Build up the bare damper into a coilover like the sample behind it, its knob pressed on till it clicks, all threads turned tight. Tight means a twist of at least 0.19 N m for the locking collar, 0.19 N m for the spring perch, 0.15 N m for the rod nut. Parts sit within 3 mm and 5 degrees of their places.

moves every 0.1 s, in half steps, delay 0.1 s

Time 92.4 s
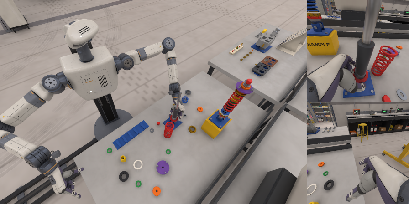C553 R416700276559580511519500402072t515488623i515606624m506543574r490540566l479539560e307671329 L545729386462577448420500559036t515488624i515419625m506456574r490459566l479461560e530650494

L498500500500488500500t502486498i502516498m500500497r500500497l500500497
L500500500500488500500t502478497i502524496
L500500500500488500500t502477496m500500497r500500497l501500497
L500498500500488500500t503476496i502524495m500500497r500500497l501499497
L500500500500488500500m500500497
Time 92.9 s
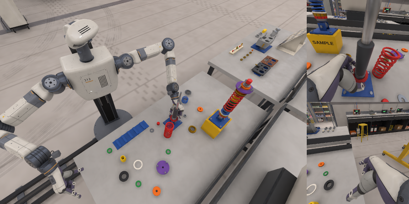C553 R416700276559580511519500402072t515488623i515606624m506543574r490540566l479539560e307671329 L545729386467577445414499551033t513486624i515421625m506456571r490460562l479461556e529651495

L500500500500488500500t505476496m500500497r500500497l500500498
L500498500500488498500m500500497r500499497l500500498
L500498500500488498500
L500500500500488500500m500500497r500499497l500499498
L500498500498488500500
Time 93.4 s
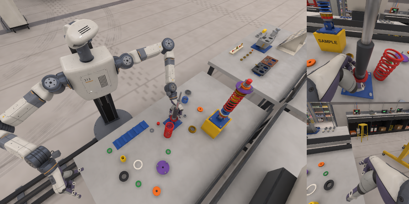C553 R416700276559580511519500402072t515488623i515606624m506543574r490540566l479539560e307671329 L545729386473577442409500542033t514486624i515421625m506456566r490459558l479460553e529651496

L498498500498482500500m500500497r500499498
L496500501500468500500m500499498l500499499
L496498501500464500500
hold
hold
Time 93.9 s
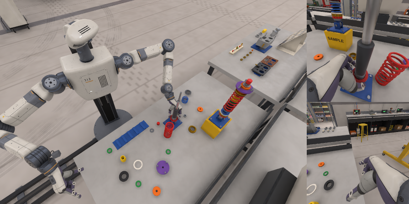C553 R416700276559580511519500402072t515488623i515606624m506543574r490540566l479539560e307671329 L545729386484577438403500525033t514487624i515422625m506455563r490458556l478459551e530653495

L500498500500498500500
L500498498500506500500
L502500498500520500500
L504500499500532500500
L504500499500538500500
